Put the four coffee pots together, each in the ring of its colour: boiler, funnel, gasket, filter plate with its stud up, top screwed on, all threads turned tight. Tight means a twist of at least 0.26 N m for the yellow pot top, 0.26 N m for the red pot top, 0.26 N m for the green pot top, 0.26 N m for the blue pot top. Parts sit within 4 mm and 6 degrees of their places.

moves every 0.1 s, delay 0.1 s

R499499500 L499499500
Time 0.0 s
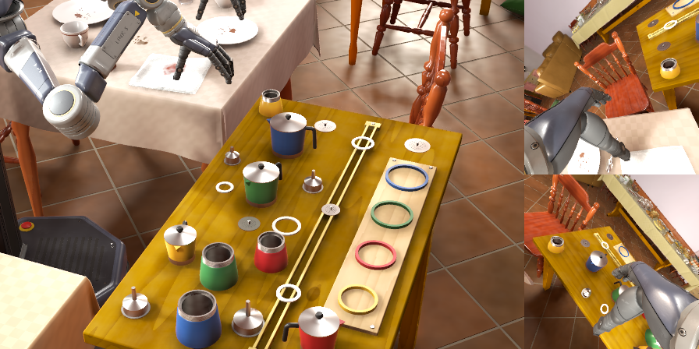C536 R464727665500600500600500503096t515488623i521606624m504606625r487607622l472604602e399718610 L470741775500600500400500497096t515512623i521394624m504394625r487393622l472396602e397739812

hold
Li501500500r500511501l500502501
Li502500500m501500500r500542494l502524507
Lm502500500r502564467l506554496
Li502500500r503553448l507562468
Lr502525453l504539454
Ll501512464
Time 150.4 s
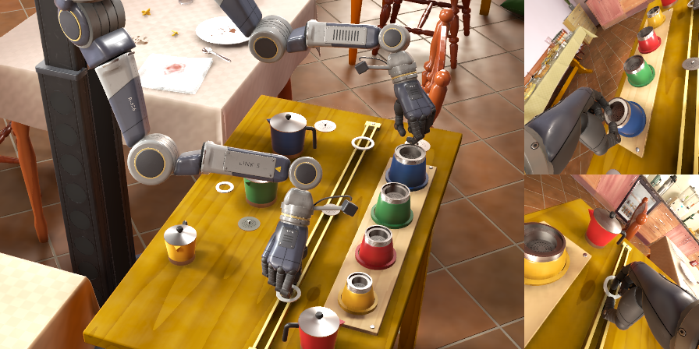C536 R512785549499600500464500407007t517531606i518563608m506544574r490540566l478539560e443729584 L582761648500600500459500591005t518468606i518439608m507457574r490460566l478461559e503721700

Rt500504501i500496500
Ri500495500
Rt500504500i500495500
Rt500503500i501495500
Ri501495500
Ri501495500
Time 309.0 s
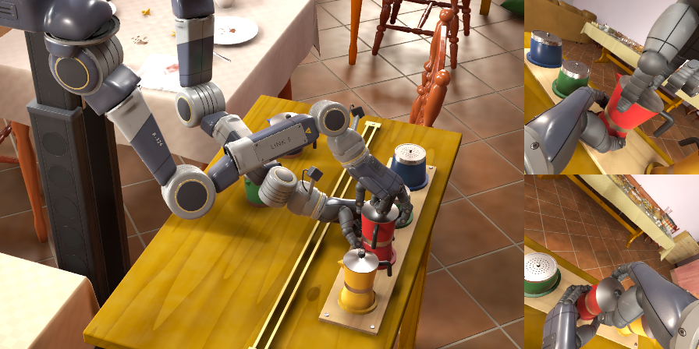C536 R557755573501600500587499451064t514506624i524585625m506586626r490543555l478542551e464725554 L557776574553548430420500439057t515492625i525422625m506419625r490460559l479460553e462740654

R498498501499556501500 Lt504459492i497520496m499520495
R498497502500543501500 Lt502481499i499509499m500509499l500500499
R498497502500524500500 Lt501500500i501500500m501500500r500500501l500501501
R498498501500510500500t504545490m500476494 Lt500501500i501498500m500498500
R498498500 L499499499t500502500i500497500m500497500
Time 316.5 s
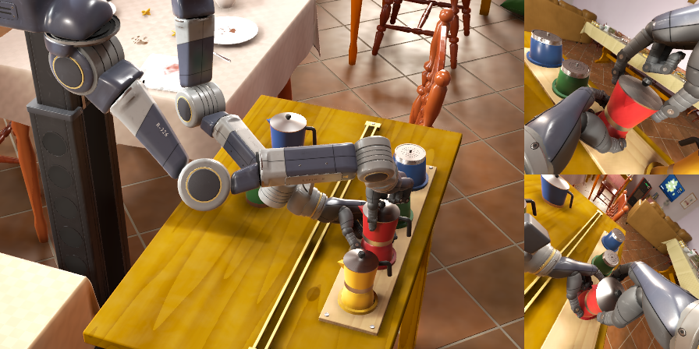C536 R557755573502600500539499592064t516506624i524585625m507586626r490543555l478542551e473710540 L557776574553548430421500439065t515494624i524414625m506414625r490460566l479461560e462740654

Lt500501500i500505500m500501500
Li500505500m500499500
Lt500498500i500501500m500501500
Lt500480499i499508499m500509498r500499498l500499499
Lt502464494i498516497m500517496r500500497l500500497
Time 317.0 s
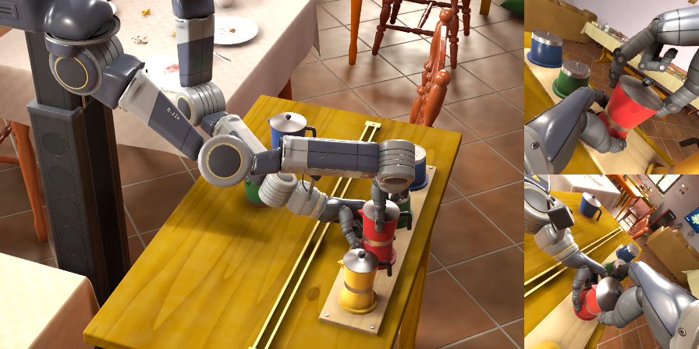C536 R557755573501600501515499599064t516506624i524585625m507586626r490543555l478542551e480703544 L557776574553548430421500439063t515495624i524419626m506416625r490460566l479461560e462740654

L499499500t503456490i498522496m499522494l501500497
Lr500500497l501500497
Lt503456489i498524495m499524494r500500497l501499497
Lr500500497
Lm500523494r500500497l500500498
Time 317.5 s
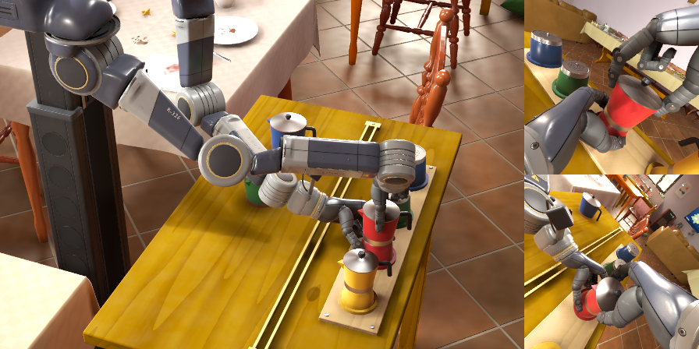C536 R557755573501600501515499599064t516506624i524585625m507586626r490543555l478542551e480702544 L557776574553548430420500439057t516491625i524420625m506418625r490460562l479461556e462740654

Lt502456488r500500497l500500498
R499498500499511500500
R499498499499527500500
R498498499499539500500 Lr500499498l500499499
R498498499499546500500
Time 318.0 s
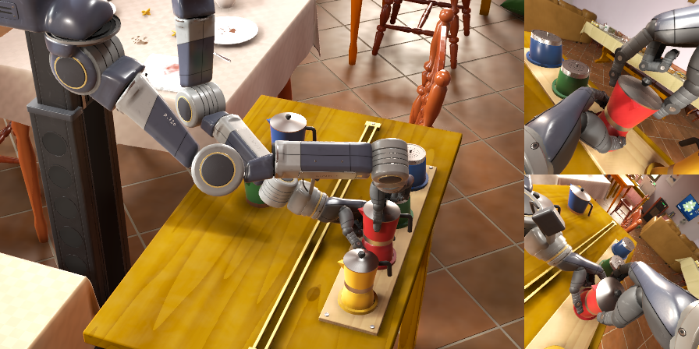C536 R557755573501600500533500594064t516506624i524585625m507586626r490543555l478542551e475708541 L557776574553548430420500439057t516491624i524421625m506418625r491460558l479460553e462740654

R498498500499550500500
R498499500499550500500 Lr499499499l500499499
R498499500499550500500e485516508
R499499500499551501500
R499499500499552501500 Lr500498499
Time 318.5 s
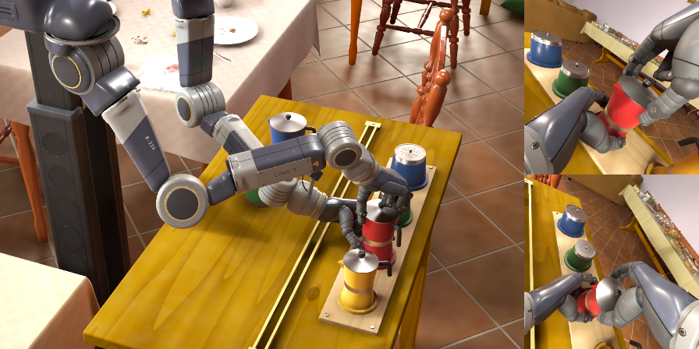C536 R557755573501600500594499533064t516507624i524585625m507586626r490543555l478542551e460723541 L557776574553548430420500439057t515492624i524421625m507418625r490459557l478459551e462740654

R498499501499552501500
R498498501499552501500
R498498501499552501500
R498498501499553501500
R499498501499553501500e536474533 L499500500500501500500
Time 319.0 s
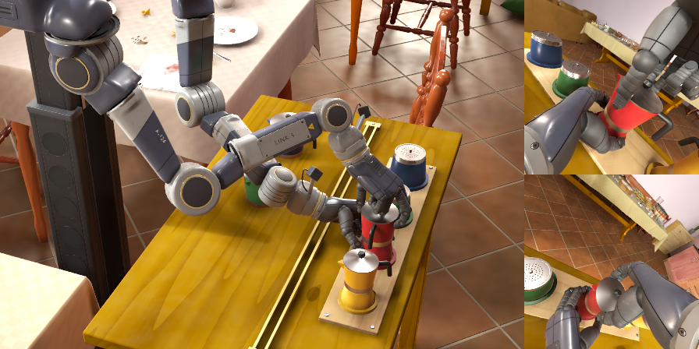C536 R557755572501600500581500442064t516506624i524585625m507586626r490543555l478542551e466723554 L557776574553548430420500439057t514492624i524421625m507418625r490457556l478458551e462740654

R499498501499549501500 Lt506455488
R498497502499530501500 L500499500500500500500
L499499500
R497497500500502500500
hold
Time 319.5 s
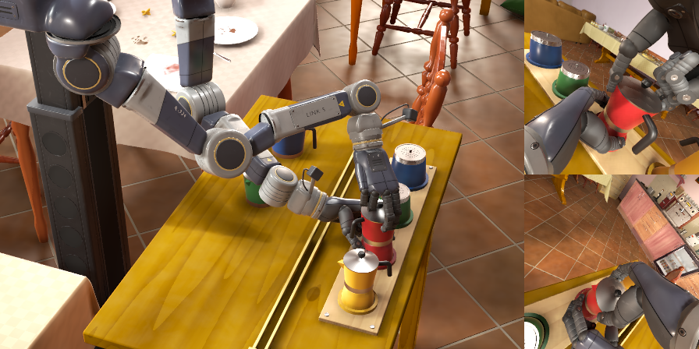C536 R557756573500600499528499404064t516506624i524585625m507586626r490543555l478542551e478713567 L557776574553548430420500440057t515492624i524421625m507418625r490457556l478458551e462740654

hold
R499498501501504501500 Lt504465493i498517497m499517496
R499498501501507500500 Lt501488499i499506499m500506499
R499497501500502500500 Lt500501500i500499500m500499500
R499497501500491500500 Lt500502500i500498500m500498500
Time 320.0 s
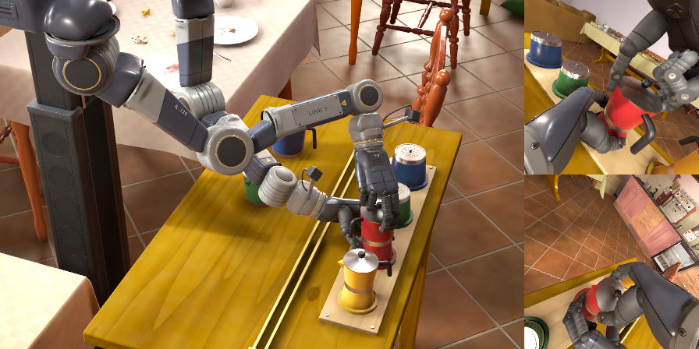C536 R557756573499600499522499403064t516506624i524585625m507586626r490543555l478542551e479712568 L557776574553548430420501440058t515492624i524421625m507418625r490457556l478458551e462740654

R499497500501473500500 Lt500502500i500497500m500497500
R499498500501457500500 Lt500503500i500496500m500496500
R498499500501449500500e470523465 Lt500508499i500489500m500489500r500502504l500500503
R498499500501448500500 Lt500506500i500491500m499489500l500501503
R498499500500448500500 Lt500502500m499494500r500502507l501502506
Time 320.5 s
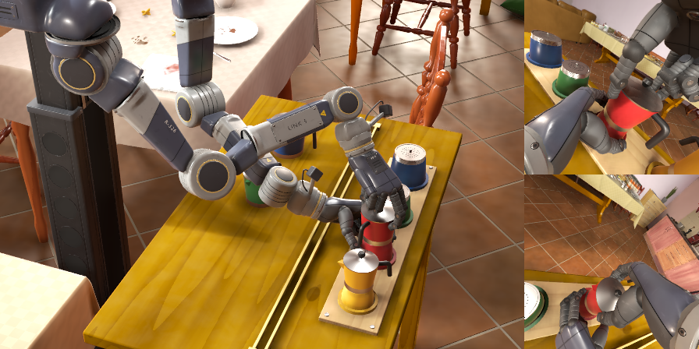C536 R557755573500600499571499430064t516506624i524585625m507586626r490543555l478542551e469721557 L557776574553548430420500440070t515498624i524415625m507412625r490457556l478458552e462740654

R499499501500448500500 Lt500498500i499498500m500502500r500500504
R499498501501448501500 Lt500497500r500500504l500500503
R498498501501449501500e498491475 Lr500500502l500500502
R498499500501450501500 Lr500500502l500500502
R498499499501450501500 Lt500494500i500504500m500503500r500501502l501501502
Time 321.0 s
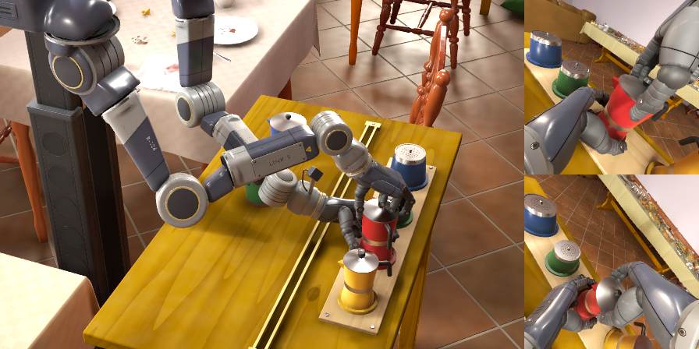C536 R557755573501600499598500519064t516506624i524585625m507586626r490543555l478542551e460724543 L557776574553548430420500440076t515499624i523408625m507408625r490459564l478460558e462740654

R498499500501449501500 Lt500493500i500505500m500505500
R499499500500449501500 Lt500493500i500505500m500505500
R499498500500453501500 Lt500494500i500505500m500505500
R499498500500457501500 Lt500499500i500505500m500505500
R498497500500466501500t501545490 Li500505500m500505500
